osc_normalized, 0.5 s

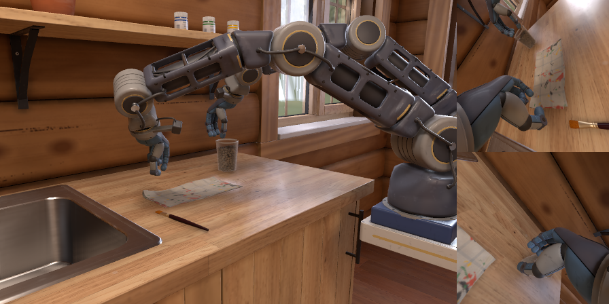R 728 276 138, 0 0 -100, 100 -3 0, 32, tips 12 17 104, 18 62 105, 4 62 106, -10 62 102. L 644 532 80, 0 1 -100, -62 78 0, 16, tips 14 -19 91, 14 -59 91, 5 -37 62, -8 -34 55. Camera -30 964 292, 70 -68 -20, -70 -72 0

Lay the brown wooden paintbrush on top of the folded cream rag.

[-0.129, -0.131, 0.051, 0.000, 0.000, 0.000, 0.18, 0.000, 0.000, 0.000, 0.000, 0.000, 0.000, 0.000, 0.000, 0.000, 0.000, 0.000, 0.000, -0.281, 0.075, -0.027, -0.008, 0.004, -0.539, 0.61, 0.000, 0.000, 0.000, 0.000, 0.000, 0.000, 0.000, 0.000, 0.000, 0.000, 0.000, 0.000]
